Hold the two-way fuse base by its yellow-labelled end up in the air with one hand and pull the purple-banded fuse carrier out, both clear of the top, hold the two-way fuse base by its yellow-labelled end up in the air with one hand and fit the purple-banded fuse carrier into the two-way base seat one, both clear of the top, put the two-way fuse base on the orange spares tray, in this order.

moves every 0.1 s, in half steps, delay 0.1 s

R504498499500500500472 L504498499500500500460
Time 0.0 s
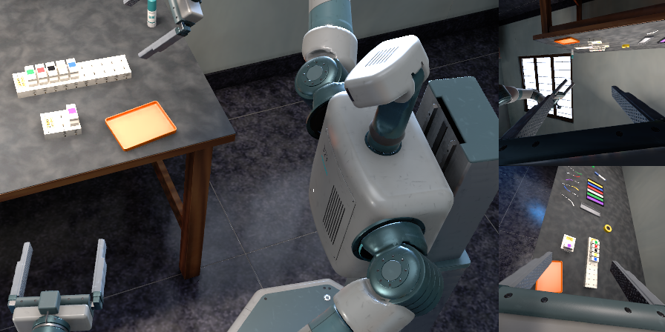C551 R464803595432573502468467589128e573762650 L445817457498507600401514497128e521852388

R497506499499500498500 L503500503499500503460
R491516497497500497500 L506500513498500507460
R475536495494502494500 L510502526498500513464
R464556493491502490500 L515504541498500520500
R451576491487502487500 L522508554495500525500
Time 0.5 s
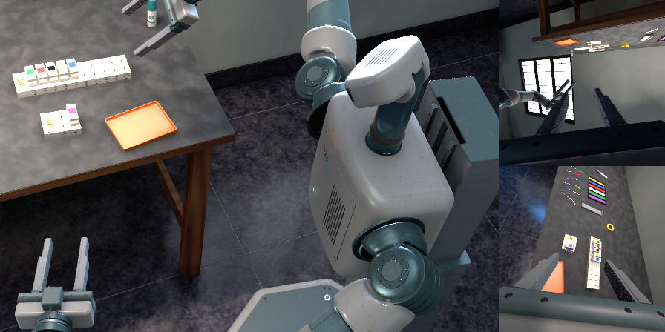C551 R462807594434575501467470590100e570763651 L445818459498508600400509497056e521852389

R442590489484504484500 L523510566493500532500
R437600487482504485500 L526510574492500534500
R435604487482504483500 L529510577491500538500
R435604487482504485500 L529512579493500538500
R435604487484504484500 L530510581493500538500
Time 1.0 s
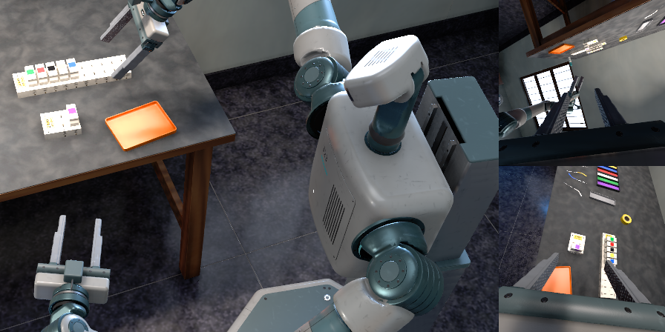C551 R449827592443582493467485593100e554773651 L450820474495513599401486497056e523858394

R437604487485504486500 L529510579493500536500
R439606486487502487500 L527510577493500536500
R445600486489502491500 L524508570492500534500
R454588487492502494500 L524508562493500530500
R467570489 L519504546495500523500
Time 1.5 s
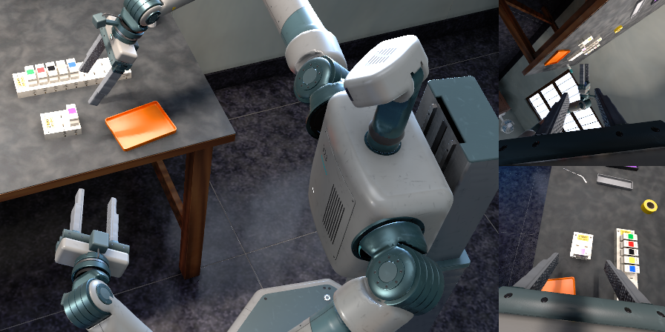C551 R435850590452586485468499595100e539789649 L455823491491517598408460498056e525863402

R479552492 L515502535497500516500
R489532493500500500500 L509500520499500511500
R495514497
hold
hold
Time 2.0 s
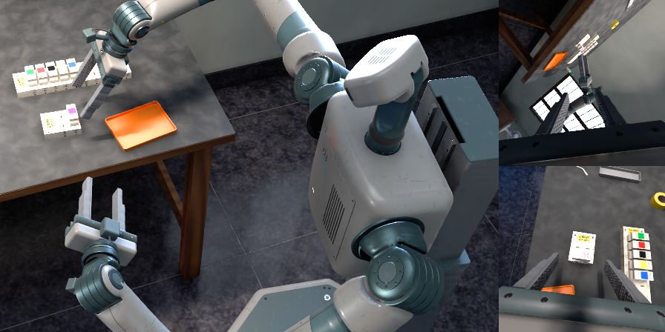C551 R431859588453587484468500595100e533796647 L457824497489517598413451499056e526865405

L504498499
hold
hold
hold
R503496497 L506498498
R505494496 L505496496
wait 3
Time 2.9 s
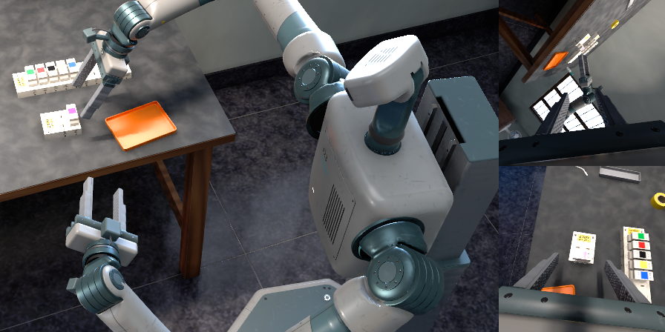C551 R431859588453587484468500595100e533796647 L457824497489517598413451499056e526865405

hold
R493512498
R484528495
R472550490
R465560488
R465562488
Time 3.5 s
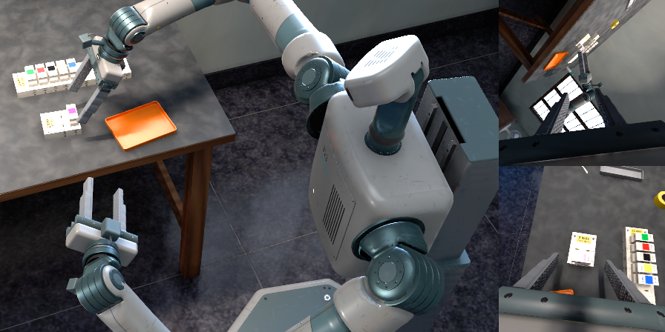C551 R428864587453587484468500595100e531799646 L457824497489517598413451499056e526865405

R470556491503502501500
R476544491 L504498499
R483536493
R489522493
hold
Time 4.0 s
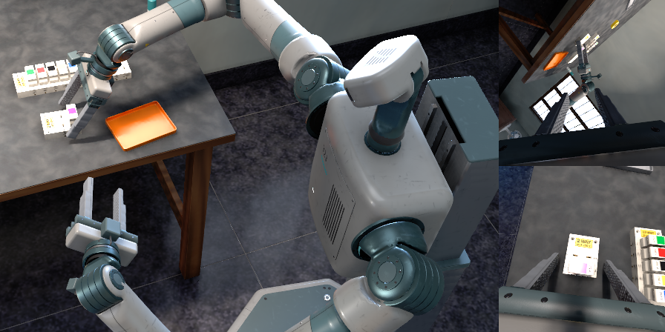C551 R422875586453587485469499595100e525809642 L457824497489517598413451499056e526865405

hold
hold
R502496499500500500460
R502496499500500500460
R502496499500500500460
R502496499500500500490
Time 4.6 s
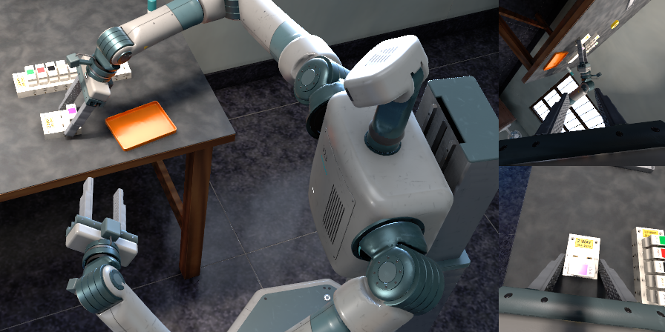C551 R421876585453587485469499595069e525810641 L457824497489517598413451499056e526865405

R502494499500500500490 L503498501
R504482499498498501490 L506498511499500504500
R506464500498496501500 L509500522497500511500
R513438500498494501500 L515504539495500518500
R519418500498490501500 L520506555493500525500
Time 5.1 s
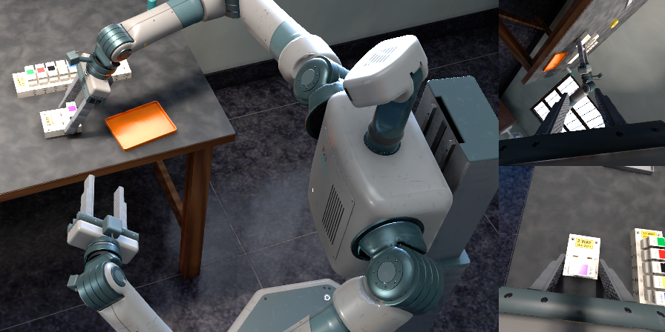C551 R422875585453587484468500595069e525809642 L458824498489518598414450500056e526865406

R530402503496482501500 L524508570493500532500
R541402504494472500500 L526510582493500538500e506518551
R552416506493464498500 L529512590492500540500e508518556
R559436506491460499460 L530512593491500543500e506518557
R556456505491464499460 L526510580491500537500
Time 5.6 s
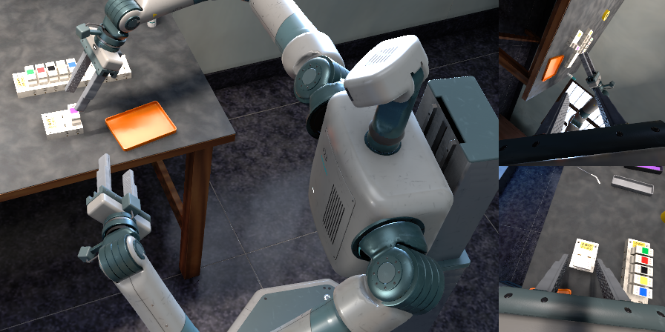C551 R428857586456586475454502589059e531798646 L462826513485520597427431503056e527868414

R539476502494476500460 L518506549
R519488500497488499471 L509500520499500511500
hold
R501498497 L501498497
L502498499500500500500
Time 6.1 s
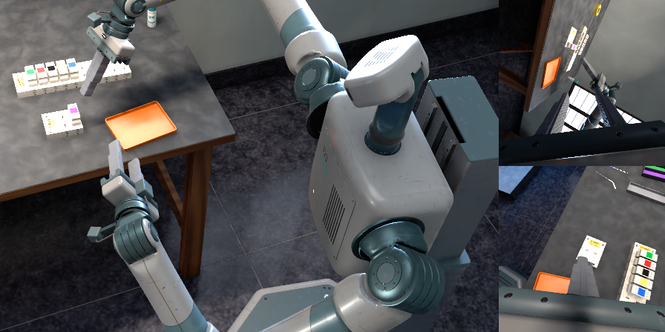C551 R435851587461585465440506580000e537791649 L465828524482520596440420505056e528870419

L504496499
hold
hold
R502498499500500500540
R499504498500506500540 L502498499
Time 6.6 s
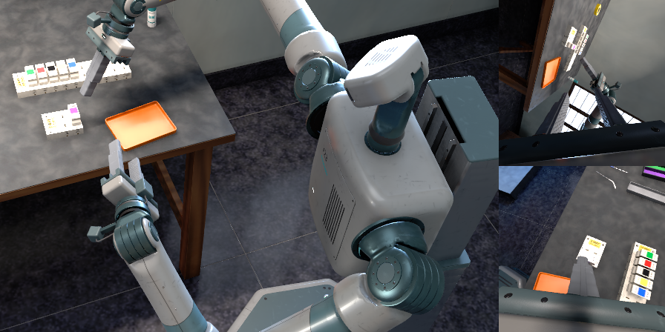C551 R435851587461585465440506580000e537791649 L465827524482521596440420505056e527870419

R496512499503512501540
R489524499504520501540
R484534503507528502540
R480548502509534501531
R475558500509536501500
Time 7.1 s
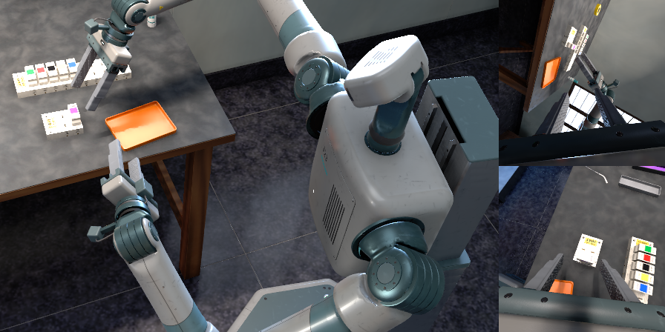C551 R432856588457586472451503587095e536793648 L465828524482521596440420505056e527870420

R469566495507528502500
R463568491504518501500
R465564490
R471556488
R478546490501502502500
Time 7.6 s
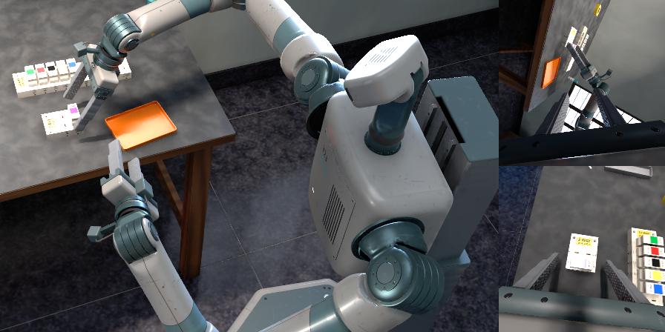C551 R425870586454587482465500594100e529804644 L465828524482521596440421505056e527870420

R484534490
R490520495
hold
hold
hold
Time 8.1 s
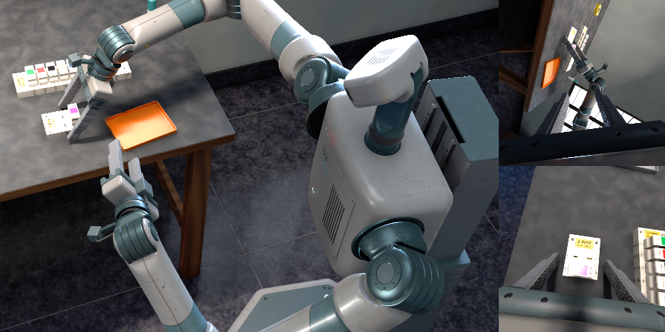C551 R422876585453587483466500594100e526810642 L465827524482521596440420505056e527870420

R501498497500500500460
R501498497500500500460
R501498497500500500460
R502496499500500500460
R504494499500500500490 L504498499
R506480498500498500490 L506498504499500504500
R508460499500496500490 L506500513498500507500
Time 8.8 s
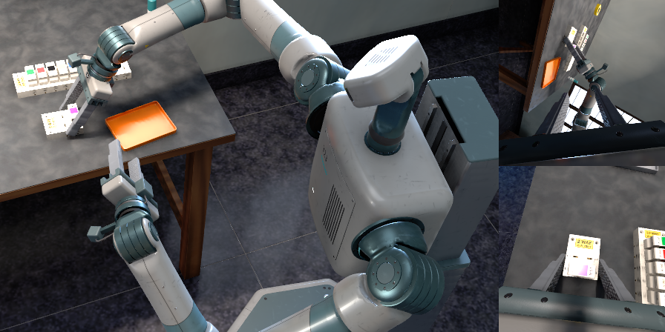C551 R422876585453587483466500594069e526810642 L465828524482521596440421505056e527870420

R513430500498492501500 L510500524497500511500
R520408502496486501500 L513502534497500516500
R535394504494478502500 L517504547496500520500
R548396506494468500500 L520506555495500525500
R561414506492462501500 L520508563495500529500
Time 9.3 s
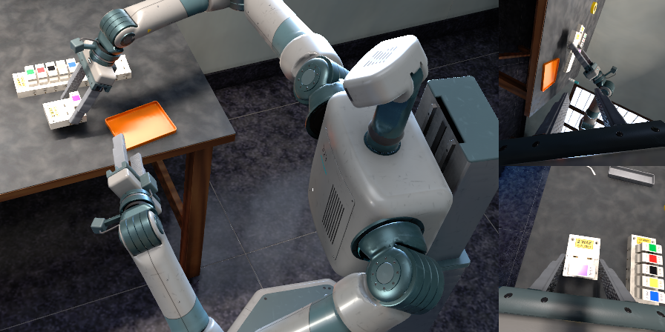C551 R425864586455586478459501591069e529803645 L466828529480521596447416507056e528871423

R567434506492456501500 L521508565493500532500
R569452507489454499500 L520508569493500532500
R572462508489454499500 L521508571493500532500
R573466510489454499500 L520508575493500532500
R575466510490454501500 L519510578493498532500
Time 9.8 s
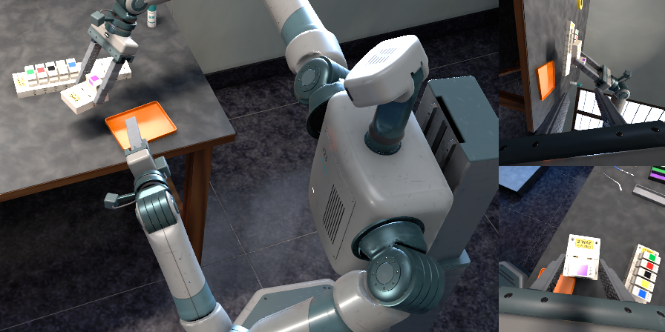C551 R438850587465585460433507574069e540788649 L470831544475521595466407511056e529872431

R573464512490452501500 L515510579495498529500
R575466512489452499500 L509512581495498525500
R575466512491452499500 L504510578496500520500
R573468512491454499500 L499510574497500516500e486482540
R569470512491458499500 L495508563e474472523
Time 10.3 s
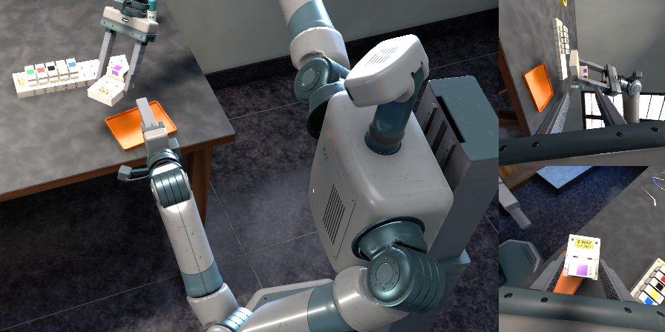C551 R453844590481581445412511547069e547779651 L472833561471519594485402515056e530872442

R562472510491462499500 L491508551e472472517
R549478508494470500500 L491506538499500503500e477476514
R537484505496478499500 L494504527e482480508
Le486486502
R511492501498494501500
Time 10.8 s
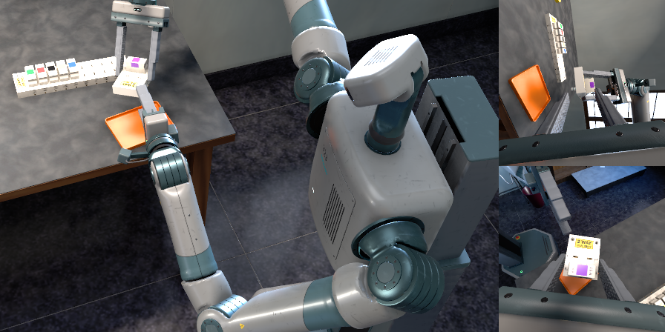C551 R464839592496578438404513523069e550776651 L471835572470519594490402517056e525867446

R506494498
hold
hold
hold
L499500515
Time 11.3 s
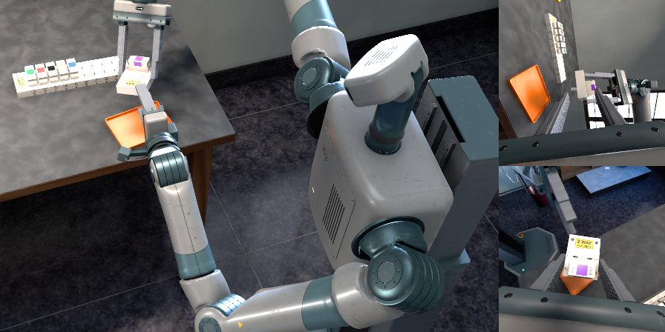C551 R466839592498578437403513519069e551776651 L470835573470519594490402517056e525867445

L493504532e487484519
L491508549e475470521
L486508555e466460517
L487508550e463456514
L488506542502498499500e466458511
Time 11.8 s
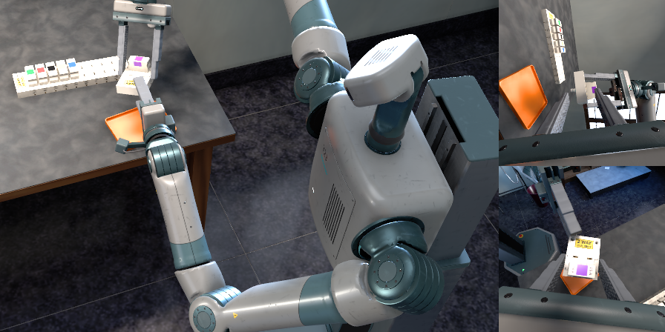C551 R466839592498578437403513519069e551776651 L468837580470519594490402517056e521863448

L493502525
hold
hold
hold
L503498497498500501460
L503498497498500501460
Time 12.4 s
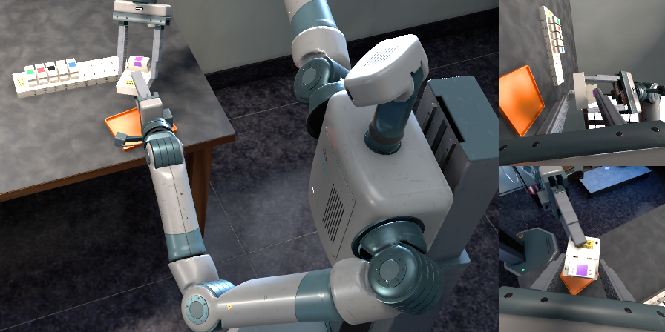C551 R466839592498578437403513519069e551776651 L466838586470518593489402516056e517858450

L504498499500500500460
L502498499500500500479
hold
hold
R501498497500500500510
hold
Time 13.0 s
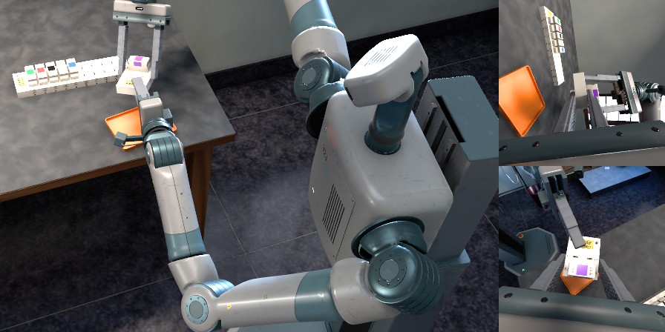C551 R466839592498578437403514519069e551776651 L466838585470519593489402516022e517858450

hold
R504498499 L504492499
R503492503
R504482511
R504474520
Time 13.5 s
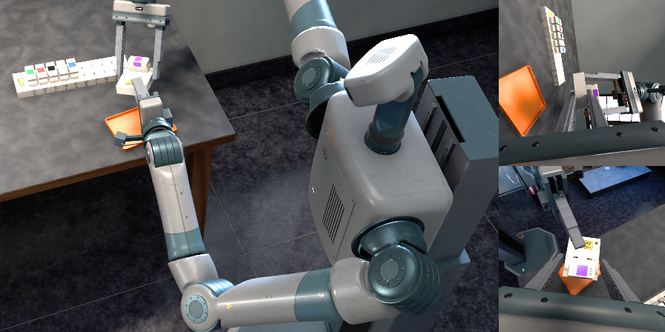C551 R466839592498578437403514519079e551776651 L466838586470520593489402517021e517857450

R505472522502500499500
R504476520
hold
hold
hold
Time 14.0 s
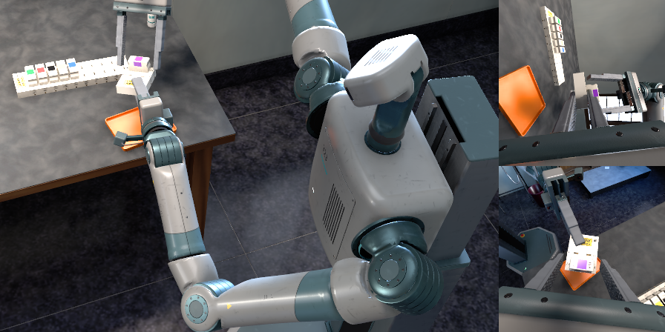C551 R466834597499578438403514520079e552775651 L466838585470520593489402517021e517857450

hold
R503496497500500500460
R503496497500500500460
R503496497500500500460
R504498499500500500460
R504498499500500500490
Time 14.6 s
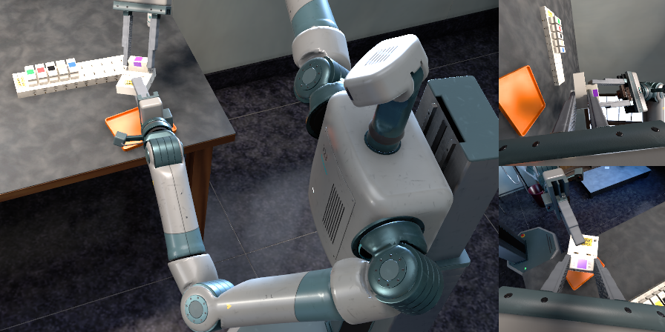C551 R466834597499578438403514520049e552775651 L466838585470520593489402517021e517857450

R504498499500500500490
R502492499502500499490
R500486500504500501500
R501476502505500503500
R501470502507500502500
R499466504505500503500e496512501
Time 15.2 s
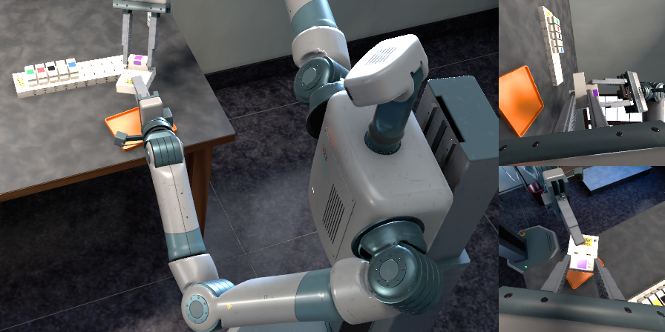C551 R466833597499580439403513520049e551775651 L466837586469518594489402515021e517858450

R497462505505500503500e492514501
R496456506501500502500
R494446508496500501500
R493444498494500500500
R493454483492502501500
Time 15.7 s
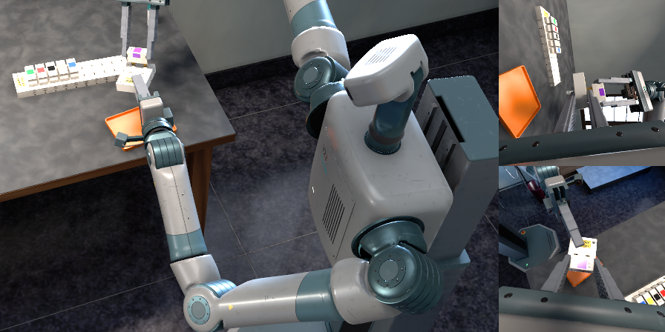C551 R466828597499581441403513520049e551776651 L466836586469515594490401512022e518859450

R493482466
R496504461496500499500
R500520466
R503528478
R505526488498500501500
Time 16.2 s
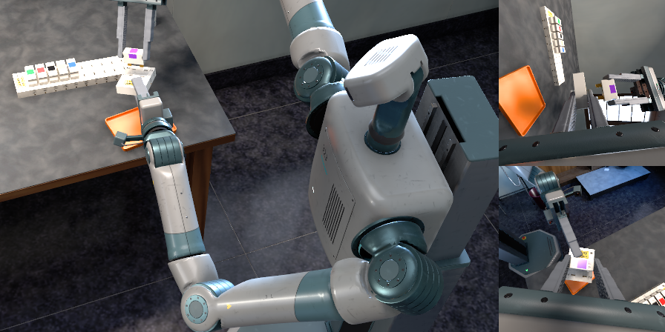C551 R464825592499579438403514520049e548779651 L466838585470520593489402517021e517857450

hold
hold
hold
hold
R505506496502500499500
R504514494504500499500
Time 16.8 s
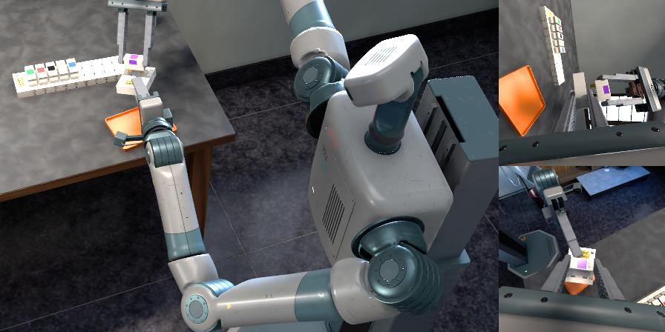C551 R464828591499578438403514519049e549778651 L466838585470519593489402517021e517857450

R506518494
R504518494
R507520496
R507522496497500499500
R506526494
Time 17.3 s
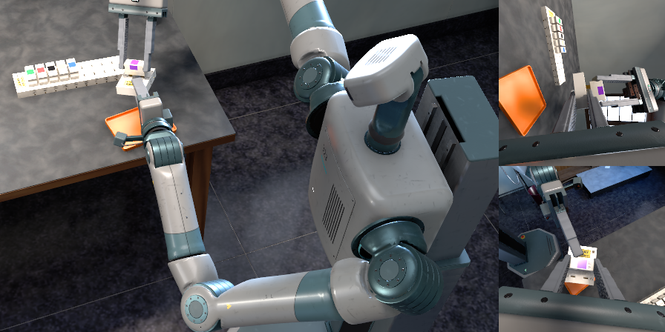C551 R465832590499579439403514520049e548778651 L466839585470520593489402518021e517857450

R506530494497500497500
R506532494
R508534491497498497500
R510536491 L503480501509500503500
R510534493
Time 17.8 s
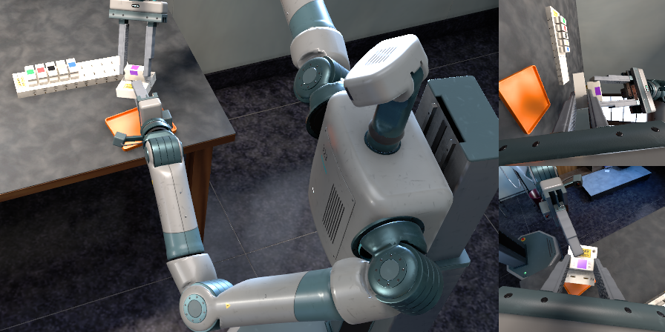C551 R465835590500577436403516519049e549778651 L466841585470524592488403521022e516857449

R510530493501500497500
hold
hold
hold
R507508496504498499500
R506496498506498500500
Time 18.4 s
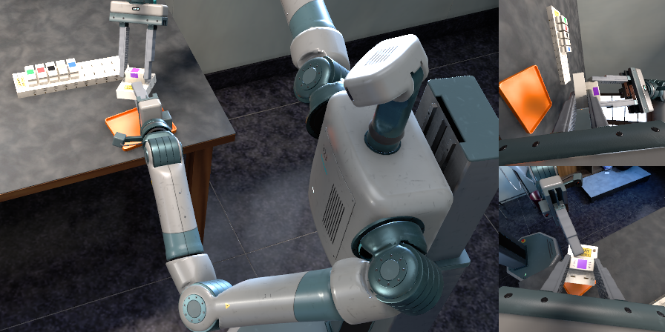C551 R465837590500576435403516520049e549778651 L466842585471525592488403522022e516856449

R504482499508498499500
R503472501509498501500
R503468501
R503470501504500501500
R502482499
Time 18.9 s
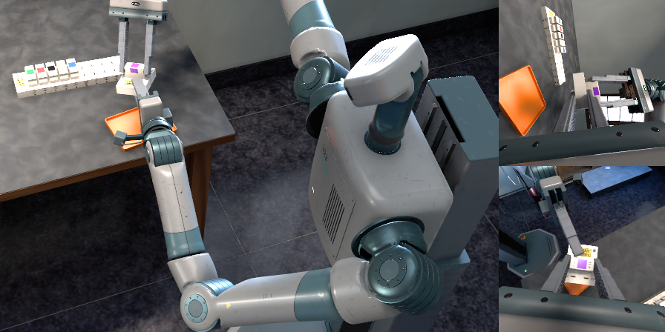C551 R465833590499579438403515520049e549778651 L466838586470520593489402517022e517857450

R501494497500500500500
R501502497
R503506497
hold
hold
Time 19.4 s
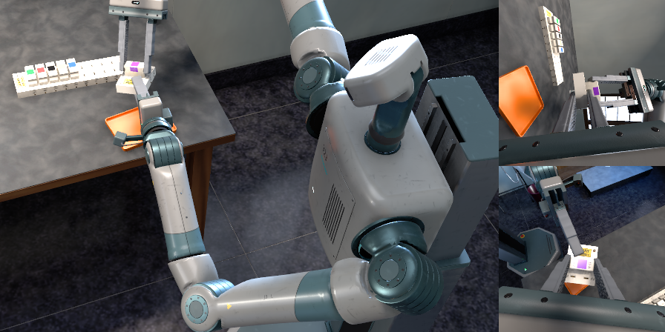C551 R465833590499579439403514520049e548778651 L466838586470519593489402516022e517857450

hold
L503498497500500500529
hold
hold
hold
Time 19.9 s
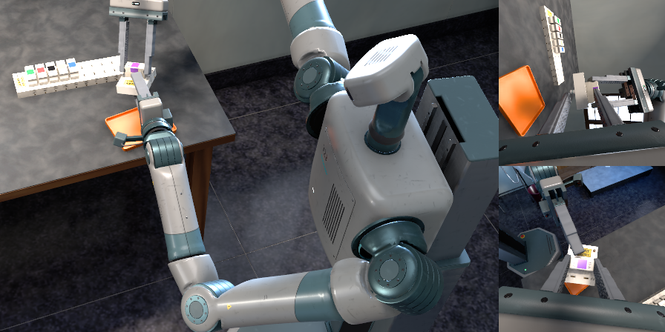C551 R465833590499579439403514520049e548778651 L466838585470519593489402516050e517857449

L503496497
L506494487
L512492471
L520488450
L524484431
L529480413e502516428
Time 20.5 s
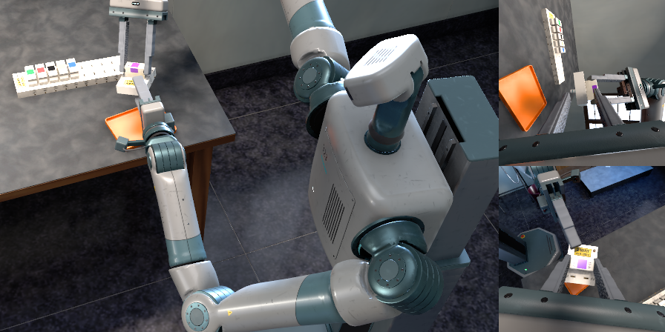C551 R465833590499579439403514520049e548778651 L468837580470519593489402516050e518859446

R503498497 L529478400501500496500e502512415
R503502497503504501500 L522478392503500489500
R503508497503510501500 L510478388504502480500
R505516496505518503500 L500480389508502472500
R507522496507526502500 L491480392509502468500
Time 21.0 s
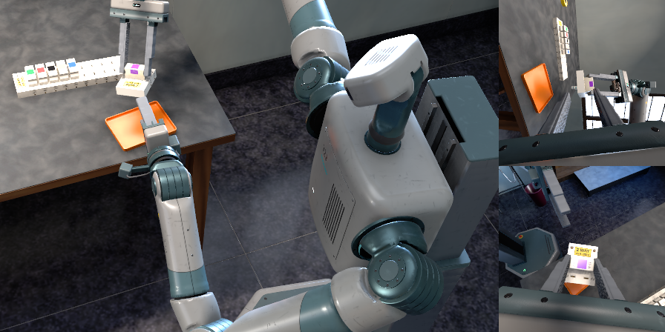C551 R465835590497580440404514523049e549777651 L472833559471520594482403515050e519862429

R509530495509532503500 L488484403508500466500
R508534493511536503500 L486486418507500470500
R509538495512540505500 L491488438505500477500
R509538495512540505500 L493490458503502484500
R511538496512542505500 L498494475
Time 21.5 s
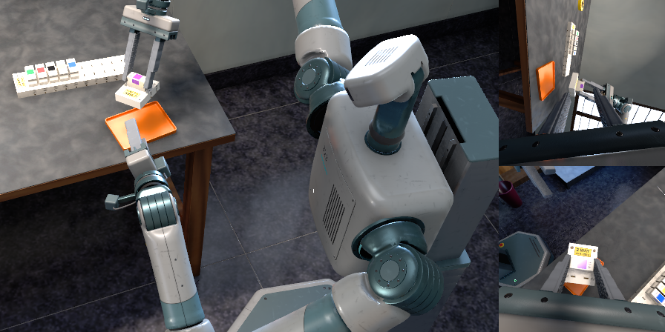C551 R466842589481584449412509547049e557768651 L469830541475521595462408510050e520861414

R511540496514540504500 L500496487501500496500
R511548494511540503500
R511558494509536503500e487480492
R509566495507526502500e475496495
R507568496505516503500e470514499
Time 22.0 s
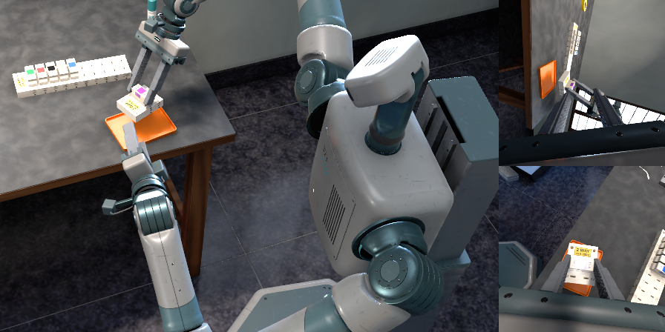C551 R468854588466587464429501570049e559759649 L469830539476521595459409510050e520860411

R505558496503508501500
R505544496
R506524498
hold
hold
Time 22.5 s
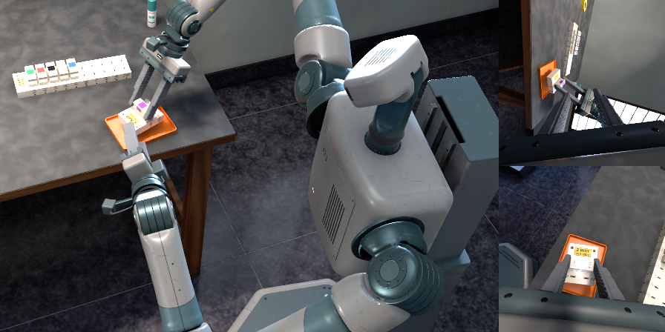C551 R468864588464587467433500574049e555761649 L469830539476521595459409510050e519860411

hold
R501506497
R501516497
R501524497
R502522499 L502498499
R502518499500500500500
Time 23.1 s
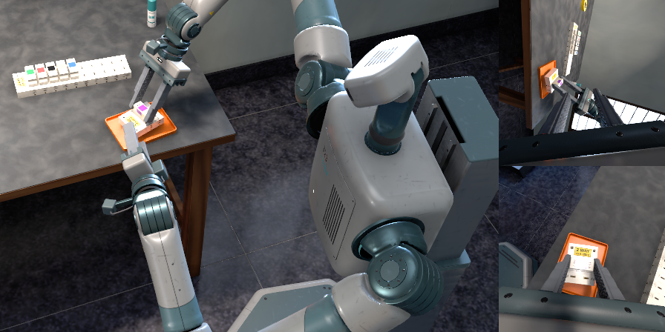C551 R468867588464587467433500574049e553763649 L469830539476521595459409510050e519860411

R502512499
R502508499
hold
hold
hold
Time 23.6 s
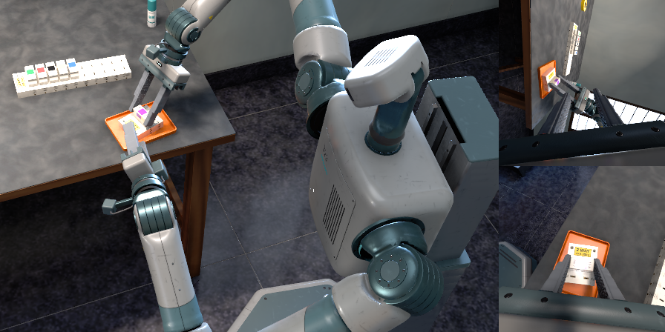C551 R468870588464587468433500574049e552765649 L469830539476521595459409510050e519860411

R501500497499500498533
R501498497
hold
R504492499
R508484504
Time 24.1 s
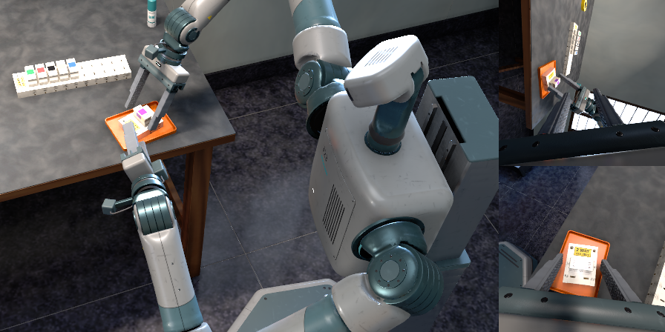C551 R468870588465588467433501574082e552766649 L469830539476521595459409510050e519860411

R513474508
R519456515
R525440519
R531420524
R533408525
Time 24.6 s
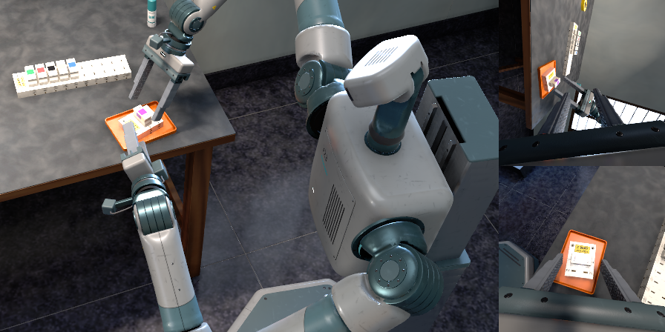C551 R471863591465588468433500574082e556759648 L469830539476521595459409510050e519860411

R531408524
R526416521
R519436515
R516452510
R510472505
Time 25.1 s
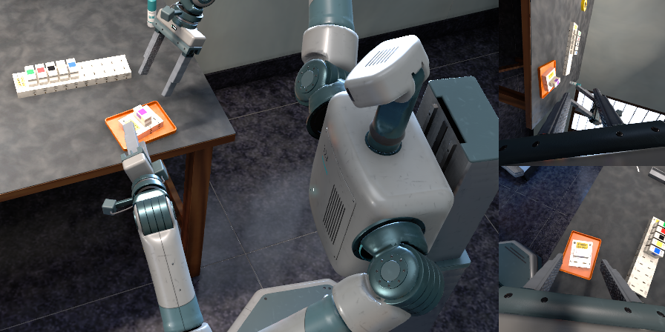C551 R476846595465588468433500574082e570748645 L469830539476521595459409510050e519860411

hold
hold
hold
hold
hold
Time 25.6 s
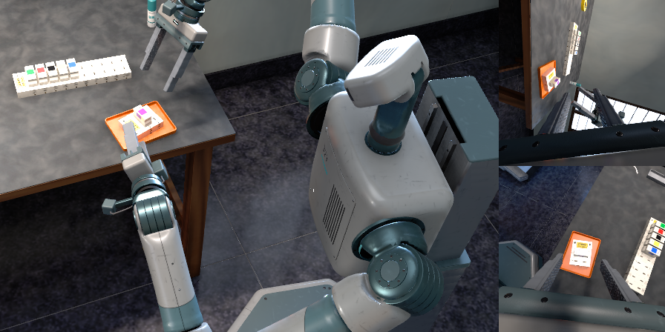C551 R477844596465588467433501574082e572747645 L469830539476521595459409510050e519860411

hold
hold
hold
hold
